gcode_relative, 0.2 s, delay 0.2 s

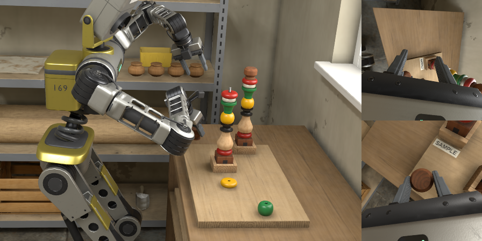R 383 119 104, 38 47 -80, 78 -62 0, 46. L 376 265 298, 41 24 -88, 91 -21 37, 60. Base. Camera 311 -1813 921, 1 93 -37, 100 1 5

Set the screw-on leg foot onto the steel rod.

T1 G91 G1 X1.7 Y-24.7 Z39.2 A0.0 B0.0 C0.0 S36.3
